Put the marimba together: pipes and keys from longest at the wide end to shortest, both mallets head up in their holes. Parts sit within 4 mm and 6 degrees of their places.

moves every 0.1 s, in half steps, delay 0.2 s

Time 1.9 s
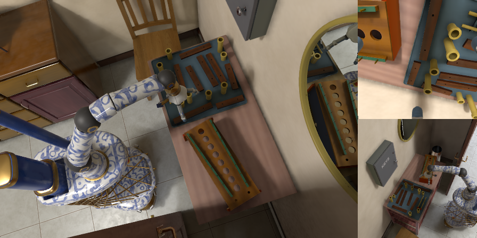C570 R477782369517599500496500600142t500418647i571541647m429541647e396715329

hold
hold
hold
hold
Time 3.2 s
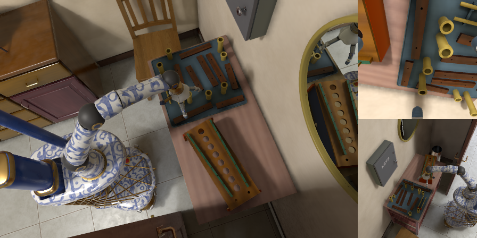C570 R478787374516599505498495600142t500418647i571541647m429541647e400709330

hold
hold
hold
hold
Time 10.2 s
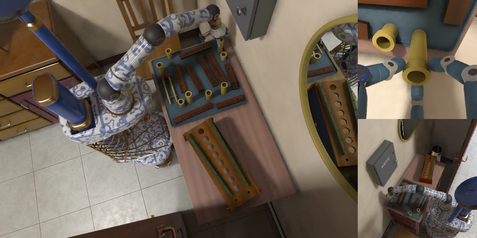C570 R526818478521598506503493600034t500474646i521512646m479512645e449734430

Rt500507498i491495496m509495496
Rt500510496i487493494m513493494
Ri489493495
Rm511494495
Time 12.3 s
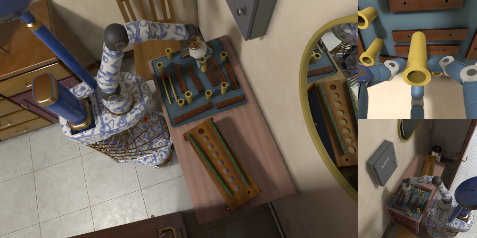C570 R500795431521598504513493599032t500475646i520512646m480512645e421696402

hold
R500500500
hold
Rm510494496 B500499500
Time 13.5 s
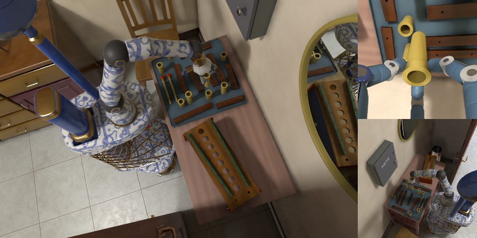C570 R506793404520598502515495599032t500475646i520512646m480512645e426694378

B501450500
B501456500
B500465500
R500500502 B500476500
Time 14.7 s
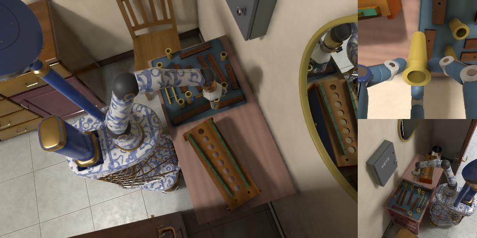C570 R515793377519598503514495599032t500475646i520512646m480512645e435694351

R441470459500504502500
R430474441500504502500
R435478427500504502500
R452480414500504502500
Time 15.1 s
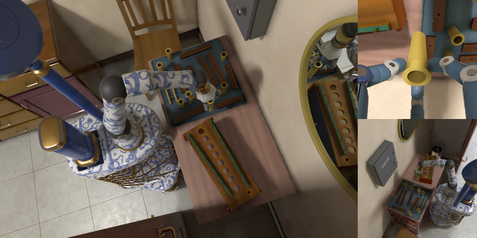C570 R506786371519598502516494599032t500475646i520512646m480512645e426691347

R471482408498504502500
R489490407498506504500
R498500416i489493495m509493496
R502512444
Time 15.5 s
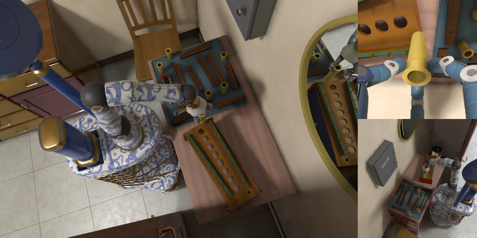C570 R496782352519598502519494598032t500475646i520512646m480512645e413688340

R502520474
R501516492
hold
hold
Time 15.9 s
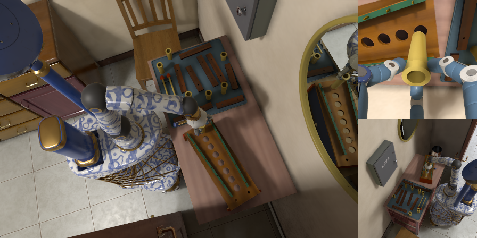C570 R496785342518598501521495598032t500475646i520512646m480511645e413688339

hold
R496508506
R491514509498500500500
R491514507
R498510502
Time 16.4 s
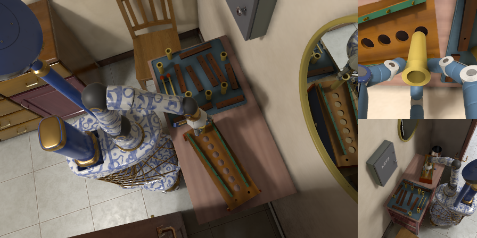C570 R496787343518598501521495598032t500475646i520512646m480511645e413688339

R500512500
R500518500t500509496i490493495m510495496
R500526500
R500534498
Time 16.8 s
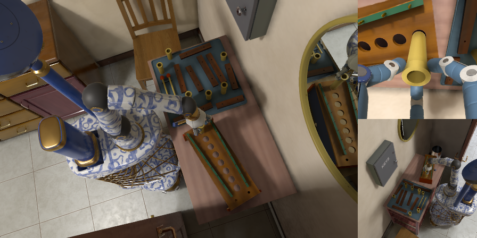C570 R495789343518598500521496598032t500475646i520512646m480511645e414688339

R500546498500502500500
R498558500
R500560500
R500556500
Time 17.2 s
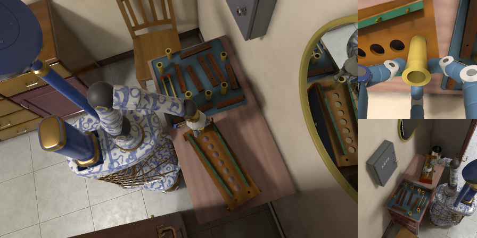C570 R495798343517598500521496598032t500475645i520512646m480511645e421689341

R498548500
R498540500
R500526500
R500512500
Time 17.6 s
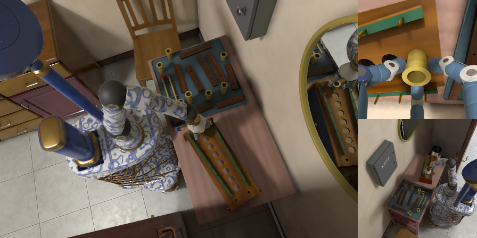C570 R495809343517598500521496598032t500475645i520512646m480511645e427691342

R498504500
hold
hold
hold
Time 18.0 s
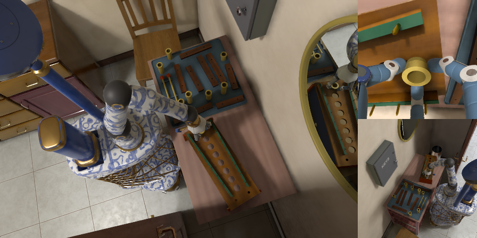C570 R495813343517598500521496598032t500475645i520512646m480511645e430691342

Rt500505498i495496497m505497498
Rt500500501i499500500m501500500
Rt500499500i501500500m499500500
R500498500t500499500i501501500m499501500
R502486500t500498499i502501500m498501500
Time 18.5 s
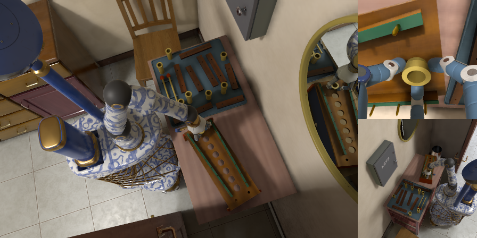C570 R495813343518598500521496598034t500474646i521512646m479512646e430691342

R502468502t500497500i502501500m498501500
R508456521t500496500i504502500m496502500
R522448550i504503500m495503500
R536458577500498504500t500497500i504503500
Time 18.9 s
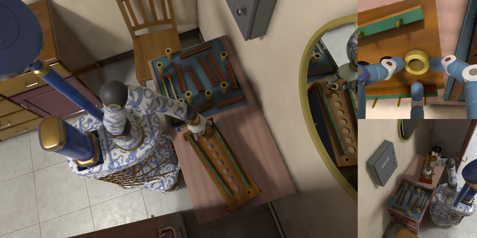C570 R495808344518598500521496598038t500471646i523513646m477513646e427691342

R545480596499498510500t500498501m497502501
R548500604501500512500i502501501
R548510604501500508500
R548514604502500506500
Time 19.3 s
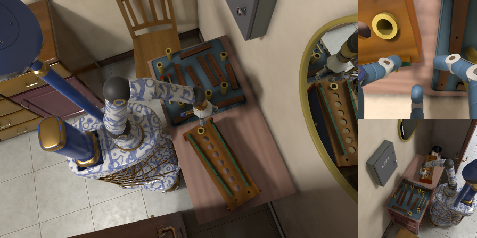C570 R503801361513599500521498598048t500468646i527516646m473516646e429692346

R548516604502500506500
R548516604501498508500
R548514602502498506500
R547518598502500506500
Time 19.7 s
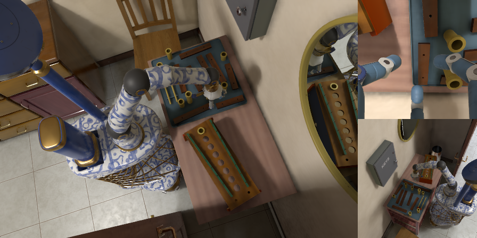C570 R514804384507600500521499598049t500468647i528516647m472516647e443699357

R543524594502500506500
R535530573502500504500
R521532544
R509524517
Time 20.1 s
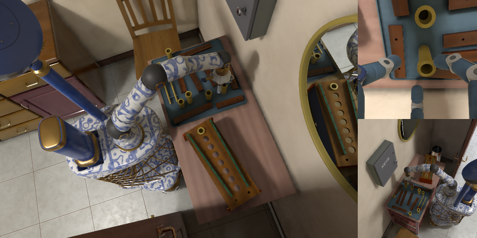C570 R523808404501600499521500598049t500468647i528516647m472516647e456713368

R504510504
hold
R500500500
hold
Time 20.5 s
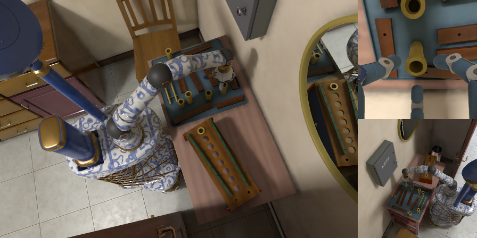C570 R525812408501600500521500598049t500468647i528516647m472516647e460719372

R506504500
R518514503
R520522504
R510524501
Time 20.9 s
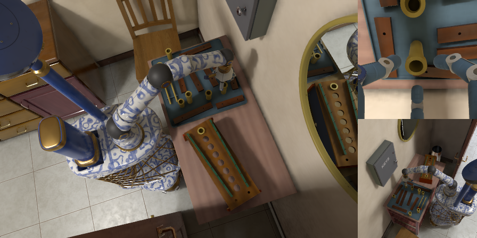C570 R526813408501600500521500598049t500468647i528516647m472516647e460719372

R502524500500500498500
R500526500e501508510
R500522500t500506500i495497500m505497500
R500514500
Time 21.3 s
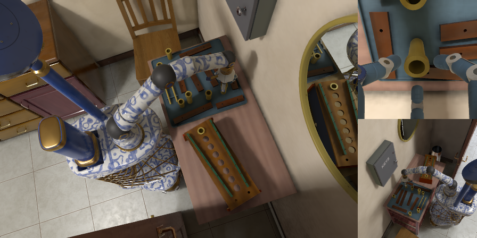C570 R529819409502600500521499598049t500468647i528516647m472516647e463723373

Rt500506500i495497500m505497500
R500502500t500503499i496498499m504498499
Rt500506498i492495497m508496497
Rt500505500i496497500m504498500
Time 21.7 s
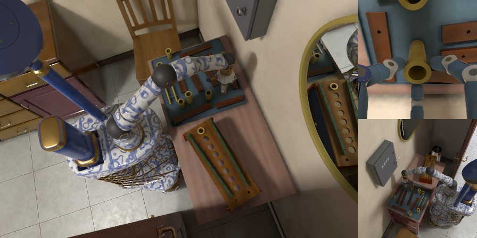C570 R529821409502600500521499598038t500474647i524514647m477513647e463724375

R498500500t500499500i500500501m500500501
Rt500503498i495497498m505497498
R500502500t500507497i489494495m510494495
Rt500511496i486492493m513492493
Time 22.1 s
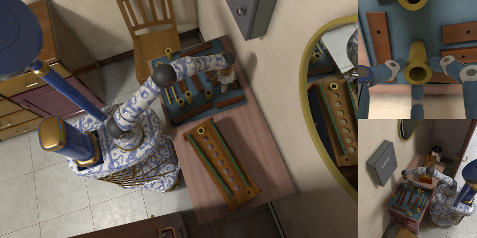C570 R528821409502600500521499598034t500475647i522513647m479512647e463724375

hold
Ri488493494
Rm512494495
hold
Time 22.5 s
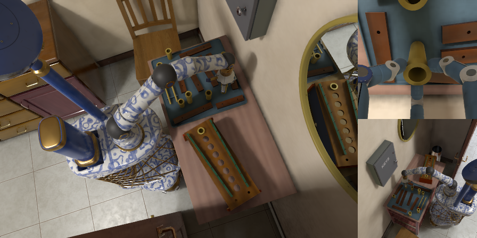C570 R529822409502600500521499598031t500476646i520512646m480511646e463724375

hold
R500480498
R498456496
R497428486
R494410473
R490406453
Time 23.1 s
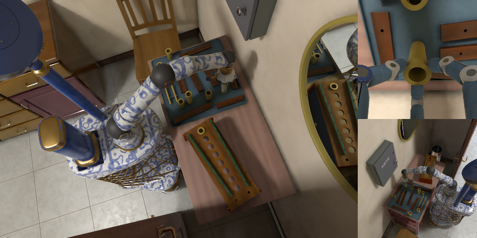C570 R528815408502600500521499598031t500477646i520512646m480511646e462722374

R485410435
R480422420
R479434410
R477444402
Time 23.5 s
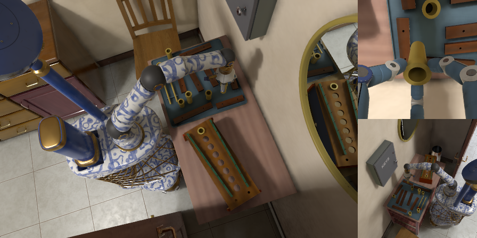C570 R526796397503600501521499598031t500477646i520512646m480511646e455711366

R476454396
R474462394498500502500
R474466394
R474468392
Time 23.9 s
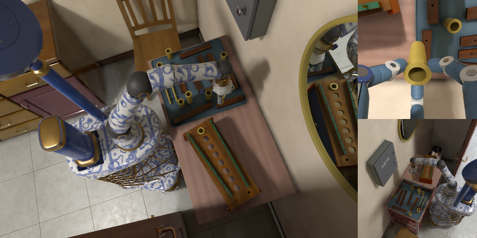C570 R520785376502600500521499598031t500477646i520512646m480511646e446700355

R474470392
R474472392
R476476392
R474490392498500502500
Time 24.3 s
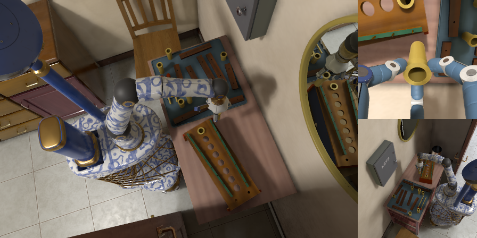C570 R514778352502600500521500598031t500477646i520512646m480511646e437694346

R474510394
R481540412
R485562437
R491560465
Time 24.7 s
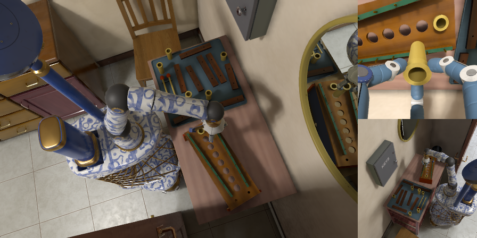C570 R509778330501600500521500598031t500477646i520512646m480511646e431692339

R495544488
R498524498
hold
hold
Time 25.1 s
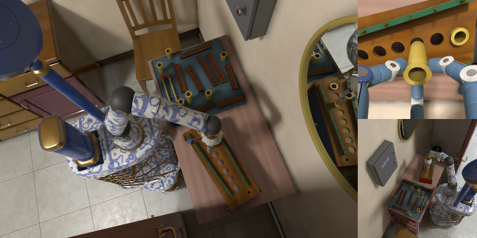C570 R507790323501600499521500598031t500477646i520512646m480511646e434693337

R500498500
hold
R498506498
R496512498498500500500
R498516500
R500518500
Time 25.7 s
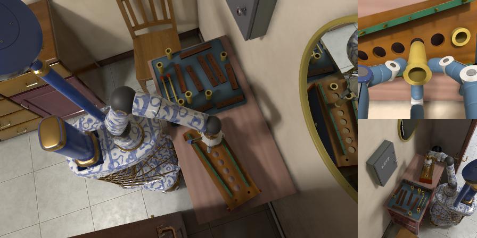C570 R507791323501600499521501598031t500477646i520512646m480511646e435693337

R500526500
R498536500
R500548500
R500554500e528514506
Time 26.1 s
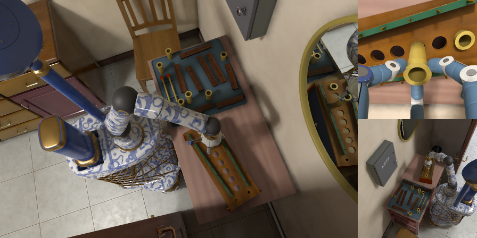C570 R507795323501600498521502598031t500477646i520512646m480511646e436694337

R498554500
R498546500
R500536500
R500528500
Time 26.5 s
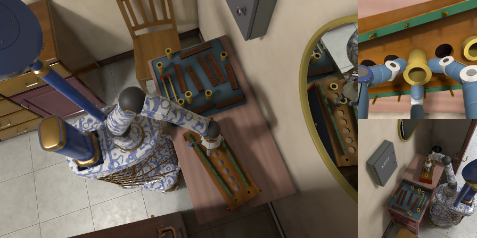C570 R507806323501600498521501598031t500477646i520512646m480511646e442697338

R500520500
R500510500
R500504500
hold
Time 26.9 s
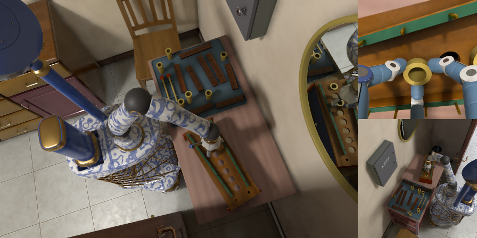C570 R507813323501600498521501598031t500477646i520512646m480511646e446698338

hold
hold
Rt500505499i494496498m506496498
Rt500501500i499500500m501500500
Rt500499500i501500500m499501500
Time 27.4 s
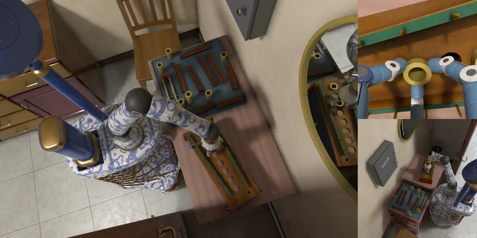C570 R507813323501600498521501598031t500477646i520512646m480511646e446699338

Rt500499500i501501500m499501500
Rt500499499
hold
Rt500496500i503502500m496502500
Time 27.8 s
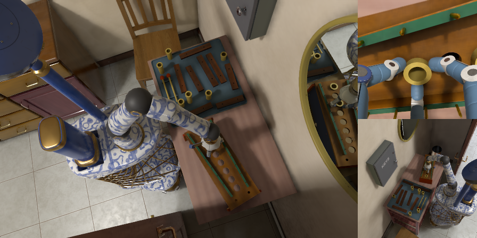C570 R507813323501600498521501598035t500475646i522513646m478513646e446699338

R500498500t500495501i504502500
R500486500i504502500m496502500
R498470502m497502500
R492456519t500497500i503501500m497502500
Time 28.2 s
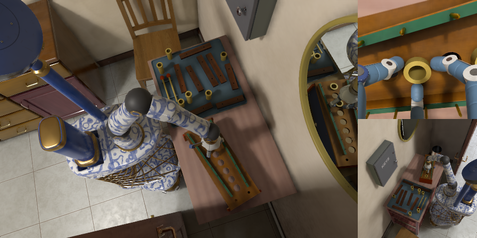C570 R507813323501600498521501598042t500471646i525515646m475514646e446699338

R484444547t500498500i502501500
R474450572500498500500
R467470590500492500500
R462488599502490500500
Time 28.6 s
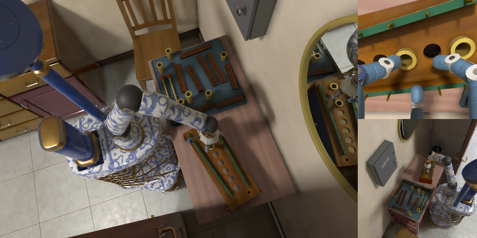C570 R503802332502600498520502598048t500468647i528516646m472516646e436694340

R462498603502492502500
R462504603502492502500
R462506603502492500500
R460506603502492500500
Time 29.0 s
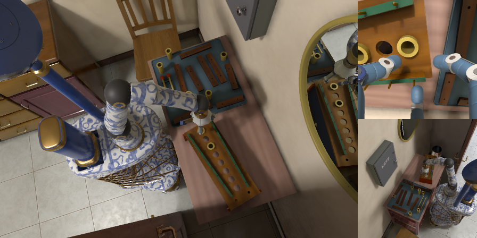C570 R496801354501600499514501599049t500468647i528516646m472516646e430692345

R462504603502492500500
R462506603502492500500
R462508603502492500500
R463518595502492500500
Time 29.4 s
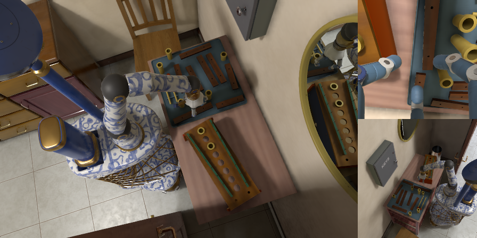C570 R488802374502600499508501600049t500468647i528516646m472516646e427691348

R468532584
R477540562502498502500
R489538535
R497528512
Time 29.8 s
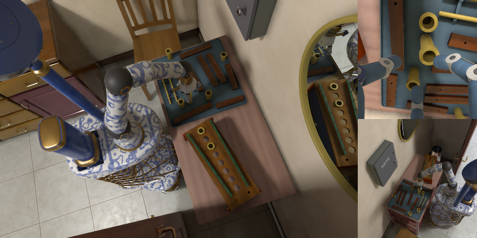C570 R481807393502600499504501600049t500468647i528516646m472516646e429693355

R498512502
hold
hold
hold
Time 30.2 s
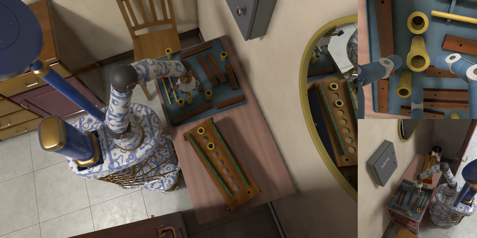C570 R480812396501600500504500600049t500468647i528516646m472516646e432695359

R500516500
R502530502
R502532502
R500526500t500503500i498499500m502499500
R498518500t500505500i496498500m504498500
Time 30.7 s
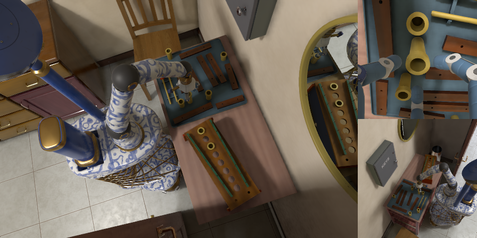C570 R480815397501600500504500600049t500468647i528516646m472516646e434696360

R500510500t500505500
R500504500t500504500i496498500m504498500
Ri498499500m501499500
Rt500505498i494497498m506497498
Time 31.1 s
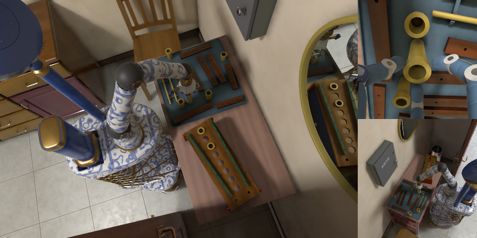C570 R480819397501600500504500600042t500472647i525515646m475515646e436698362

R500500500t500505500i496498500m503498500
R500502500m503498500
Rt500501500i499499500m501499500
Rt500504498i493495497m507496497
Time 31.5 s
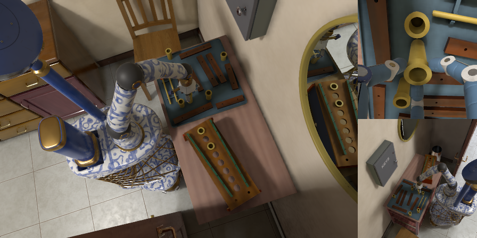C570 R480820397501600500504500600034t500476646i521513646m478513646e437698362

Rt500508496i488492494m512493495
Rt500509496i487493494m513493495
Rm512494495
hold
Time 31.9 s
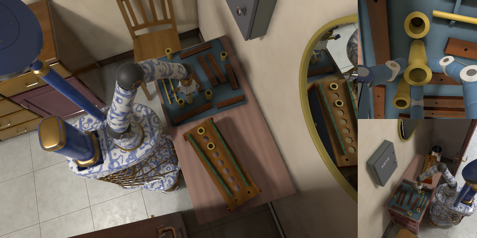C570 R480820397501600500504500600031t500477646i521512646m479512646e437698362

hold
R500480498
R502460494
R508438479
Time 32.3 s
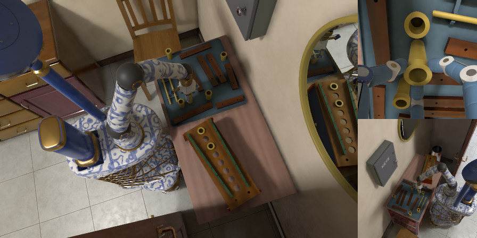C570 R480820397501600500504500600031t500477646i520512646m479512646e436697362

R513424459502498500500
R521424437
R526432422500500500500
R531442414
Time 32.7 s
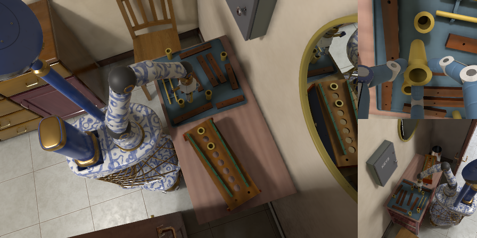C570 R482808392502600501503499600031t500477646i520512646m479512646e430693355

R531448410498500498500
R531452408
R531452406
R531452406
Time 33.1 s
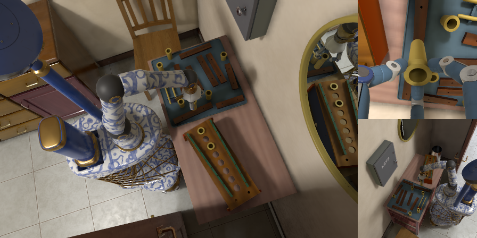C570 R488793371503600501503499600031t500477646i520512646m479512646e421689345

R531454406
R531460404500500498500
R533468404
R529494412
